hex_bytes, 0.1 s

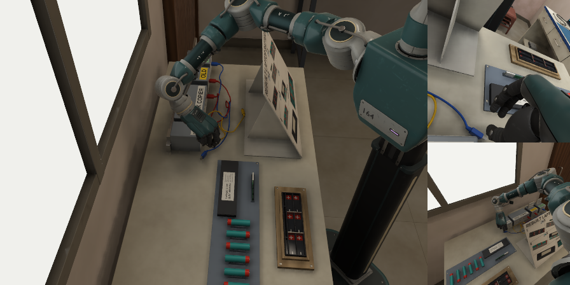R -17 930 928, 4 100 7, 89 0 -45, 17, tips 15 31 125, 24 63 125, 6 63 125, -10 40 66, -22 39 60. Base. Camera 1012, 0 71 70, 100 -1 0

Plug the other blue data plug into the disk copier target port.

7E77DC85B827867704D11800800800800800800800800800800800800800800800800800800
